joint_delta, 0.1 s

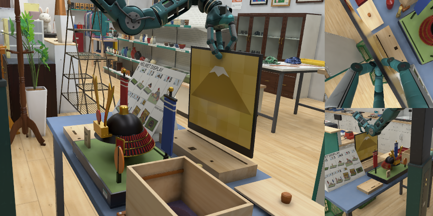R joints 14 41 80 -50 -88 -141, 565 -262 1119, -7 -34 -94, -34 89 -30, 2, tips 0 -6 151, 13 8 153, -6 3 150. Torso joints 813. Base. Camera -263 -943 1208, 62 74 -26, 77 -64 5

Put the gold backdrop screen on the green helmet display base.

R502475563501477470523t500522485i466481474m526484478 B500500500
